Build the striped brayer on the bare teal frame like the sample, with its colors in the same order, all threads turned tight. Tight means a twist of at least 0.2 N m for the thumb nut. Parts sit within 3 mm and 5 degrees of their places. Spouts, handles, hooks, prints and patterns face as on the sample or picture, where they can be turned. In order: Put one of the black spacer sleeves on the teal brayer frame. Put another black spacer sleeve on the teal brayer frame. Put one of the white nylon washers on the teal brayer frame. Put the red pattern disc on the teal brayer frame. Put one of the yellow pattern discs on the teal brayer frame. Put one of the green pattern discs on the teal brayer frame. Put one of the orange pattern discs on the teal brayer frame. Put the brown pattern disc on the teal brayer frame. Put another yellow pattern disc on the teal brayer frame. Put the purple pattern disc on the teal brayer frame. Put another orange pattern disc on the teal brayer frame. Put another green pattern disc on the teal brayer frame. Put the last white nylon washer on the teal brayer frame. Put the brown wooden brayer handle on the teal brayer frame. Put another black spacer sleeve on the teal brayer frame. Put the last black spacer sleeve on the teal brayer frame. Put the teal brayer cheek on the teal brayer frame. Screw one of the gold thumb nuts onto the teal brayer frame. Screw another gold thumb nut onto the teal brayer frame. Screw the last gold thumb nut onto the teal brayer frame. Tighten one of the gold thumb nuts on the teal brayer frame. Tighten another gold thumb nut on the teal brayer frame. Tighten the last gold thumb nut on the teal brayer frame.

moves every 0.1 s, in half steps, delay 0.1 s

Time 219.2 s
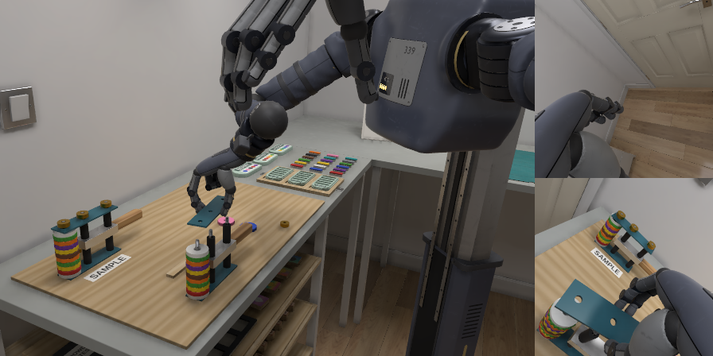C521 R476604463498600500404498529036t516521624i524571625m506572625r490543556l478542551e494568535 L509522342500600500596500529096t515512623i521394624m504394625r487393622l472396602e592524335

R503508501501518497500e472458480
R504520499502514499500t500511498e488484485
R504528499500510500500e501502491
R502532499
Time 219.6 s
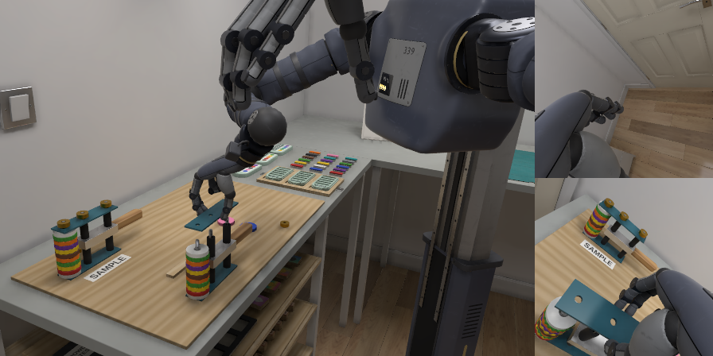C521 R476607463498600501409498541036t516521624i524571625m506572625r490543556l478542551e487559532 L509522343500600500596500529096t515512623i521394624m504394625r487393622l472396602e592524335

R501524502
hold
hold
hold
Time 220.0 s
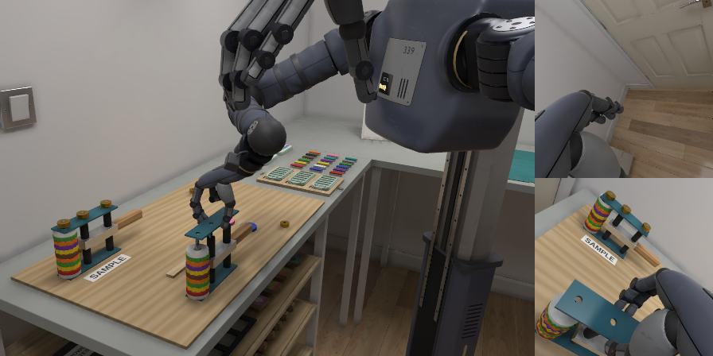C521 R476610463498600501409498542036t515521624i524571625m506572625r490543556l478542551e488561531 L509522343500600500596500529096t515512623i521394624m504394625r487393622l472396602e592524335

R499504498
R499508498501500502500
R499508498
R500508500
R500508500
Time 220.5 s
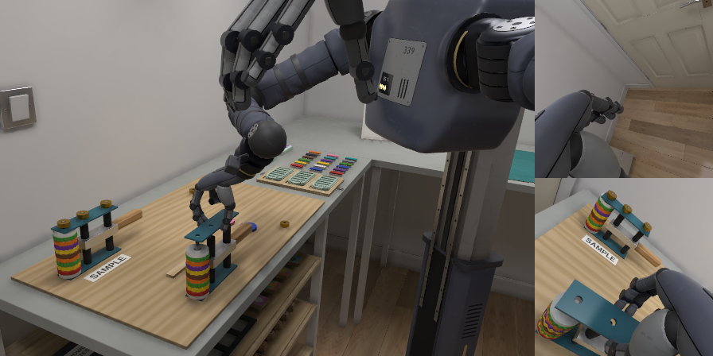C521 R476612462497600501409497542036t515521624i524571625m506572625r490543556l478542551e489561531 L509522343500600500596500529096t515512623i521394624m504394625r487393622l472396602e592524335

R500508500
R500506500
R502506499
hold
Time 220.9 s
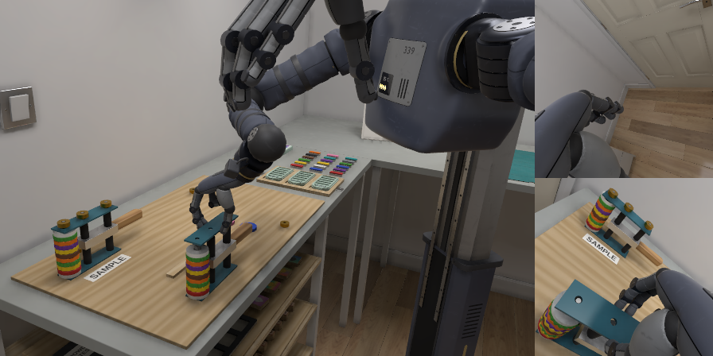C521 R476613462497600501409497542036t515521624i524571625m506572625r490543556l478542551e489562531 L509522343500600500596500529096t515512623i521394624m504394625r487393622l472396602e592524335

R500502500
hold
hold
R500504500
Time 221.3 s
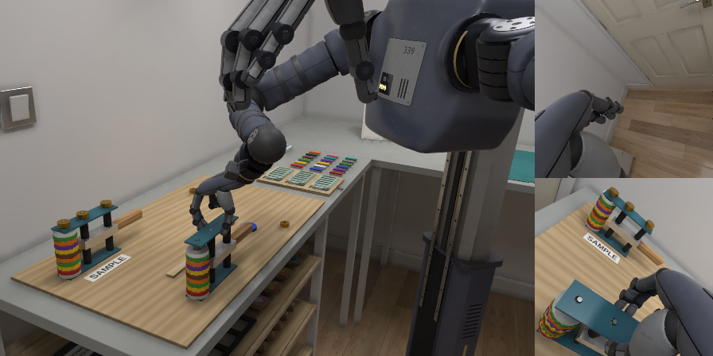C521 R476614462497600501409497542036t515521624i524571625m506572625r490543556l478542551e489562531 L509522343500600500596500529096t515512623i521394624m504394625r487393622l472396602e592524335

R500508500
R501510502
R499508503
R498506501
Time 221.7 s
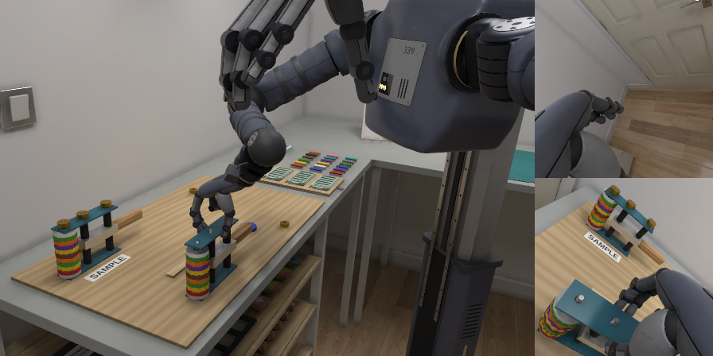C521 R476616463497600501409497542036t515521624i524571625m506572625r490543556l478542551e490563531 L509522343500600500596500529096t515512623i521394624m504394625r487393622l472396602e592524335

R501502497500498500500
hold
R502500499500500500500
R501502502500502500500
R501502502500504500500
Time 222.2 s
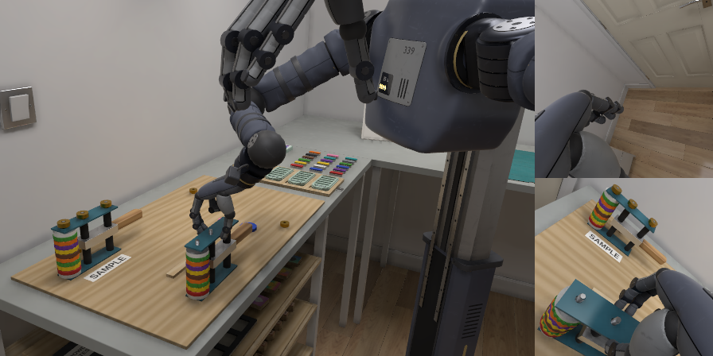C521 R476616462497600501409497541036t515521624i524571625m506572625r490543556l478542551e490563531 L509522343500600500596500529096t515512623i521394624m504394625r487393622l472396602e592524335

R500502500500502500500
R500500500500498500500
R500500500
hold
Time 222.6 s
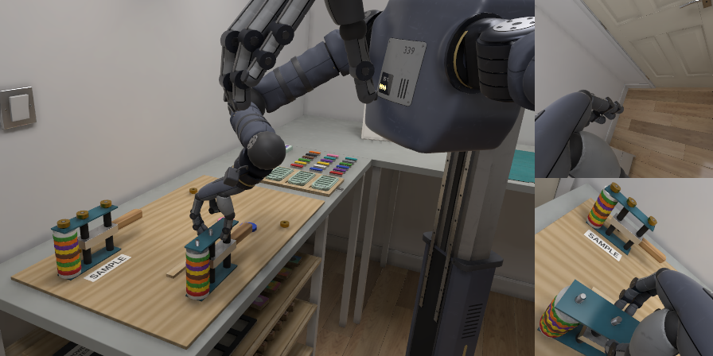C521 R476617462498600501409497542036t515521624i524571625m506572625r490543556l478542551e490563531 L509522343500600500596500529096t515512623i521394624m504394625r487393622l472396602e592524335

hold
Rt500508499i499496500m500496499
Rt500503500i500498500m500498500
Rt500499500i500501500m500501500
Rt500498500i500502500m500502500
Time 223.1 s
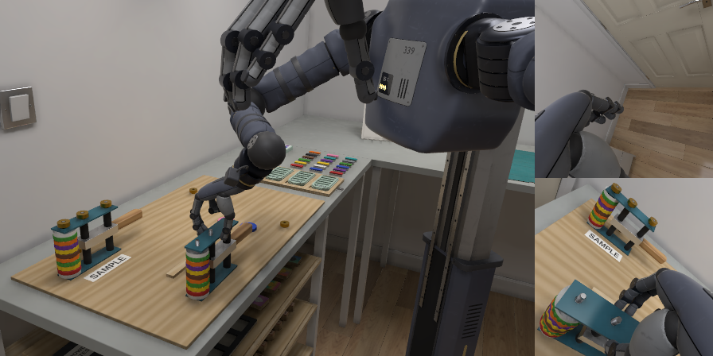C521 R476617462497600501409497542037t515520625i524572626m506572626r490543556l478542551e490563531 L509522343500600500596500529096t515512623i521394624m504394625r487393622l472396602e592524335

Rt500497500i500503500m500504500
Rt500496500i500504500m500504500
Ri500505500m500504500r500500503l501498504
Rr500499504l500499503
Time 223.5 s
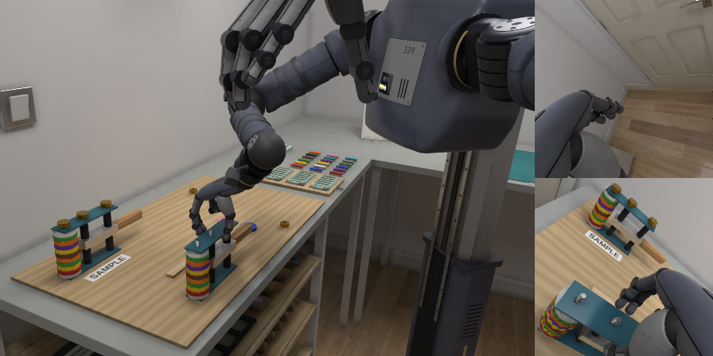C521 R476617462497600501409497542044t515517625i524575626m506576626r490543556l478542551e490563531 L509522343500600500596500529096t515512623i521394624m504394625r487393622l472396602e592524335

Rr500498507l501498506
Rr500499504l500499503
Rr500500504l500500503
Rr500500502l500500502
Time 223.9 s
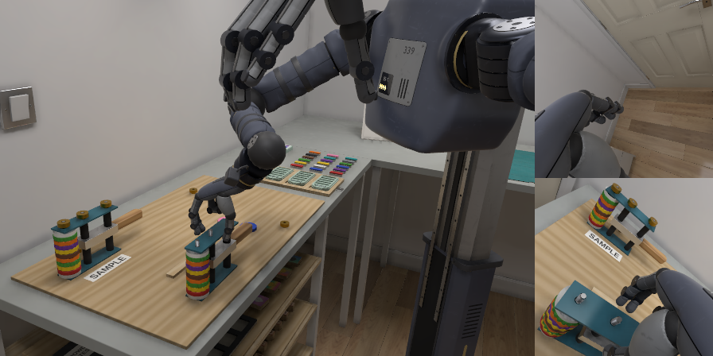C521 R476617462497600501409497542048t515515625i524578626m506578626r490541562l479539556e490563531 L509522343500600500596500529096t515512623i521394624m504394625r487393622l472396602e592524335

R500498500r500500502
R500484500r500500502
R500468500l501500501e489484500
R501450502r500499501e485476499
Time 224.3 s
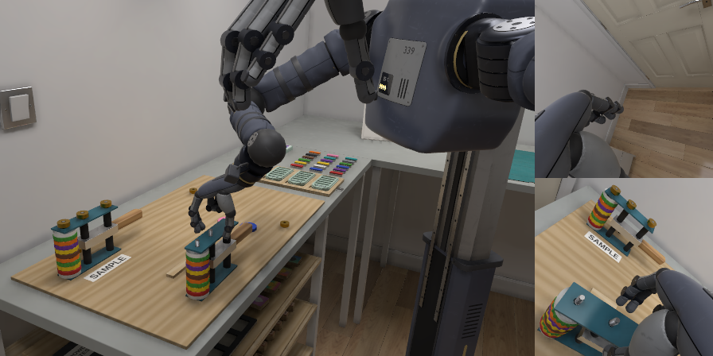C521 R476616462498600501409497542048t515515625i524579626m506578626r490541565l478539558e490563531 L509522343500600500596500529096t515512623i521394624m504394625r487393622l472396602e592524335

R501436502e480462497
R501434502e470440494
R500440500e467430490
R500454500e476442492
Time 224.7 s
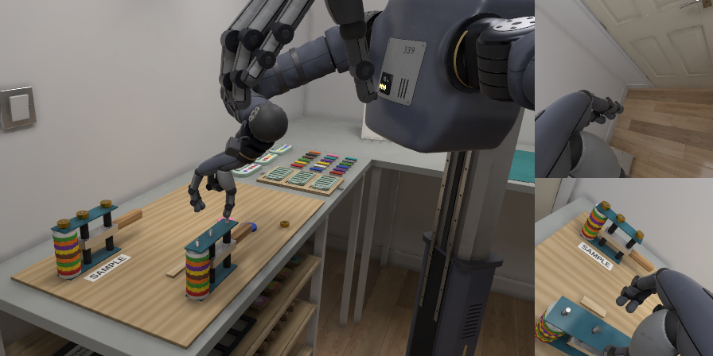C521 R476602462497600501409497542048t515515625i524579626m506578626r490540566l479539559e485555530 L509522343500600500596500529096t515512623i521394624m504394625r487393622l472396602e592524335

R500468500e485460495
R500484500e492478496
hold
hold
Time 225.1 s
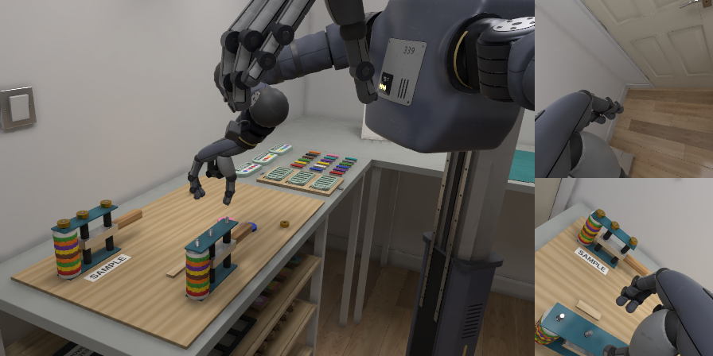C521 R476596462497600501409497542048t515515625i524579626m506578626r490540566l479539559e481545529 L509522343500600500596500529096t515512623i521394624m504394625r487393622l472396602e592524335

hold
R499500503
R494508508499504498500
R483520519495510493500
R470536536493514487500e515528548
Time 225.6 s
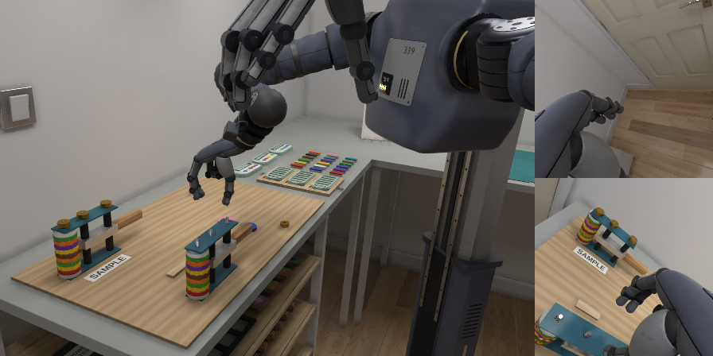C521 R475597463499600500410499543048t515515625i524579626m506578626r490540566l479539559e481546530 L509522343500600500596500529096t515512623i521394624m504394625r487393622l472396602e592524335

R460550554491520486500e523538564
R449564577490526484500e531540582
R440572602488530485500e541536598
R437580628489534487500e551532609
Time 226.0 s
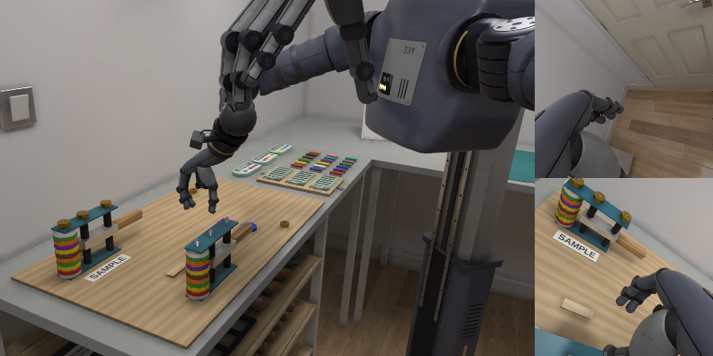C521 R467609476509599493419511557048t515515625i524579626m506578626r490540566l479539559e486552543 L509522343500600500596500529096t515512623i521394624m504394625r487393622l472396602e592524335

R439582657492536490500e561524614
R442578684495536493500e570512615
R448568707500534500500e573496612
R457552723506532504500e575482605
